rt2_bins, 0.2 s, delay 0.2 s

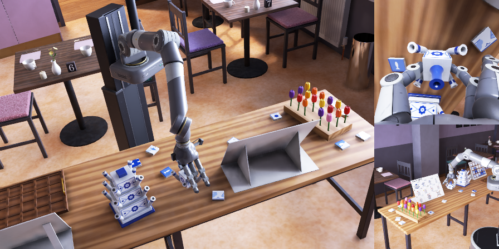R 643 -337 81, 0 0 -100, 95 -32 0, 55, tips 0 -40 175, 30 111 168, 0 38 178, -30 111 168. Base. Camera 1495 -1248 1296, -53 59 -60, 79 60 -10

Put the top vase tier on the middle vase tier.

0 117 130 161 127 129 146 188 128 128 128 128 125 129 128 128 128 128 126 129 128 128 128
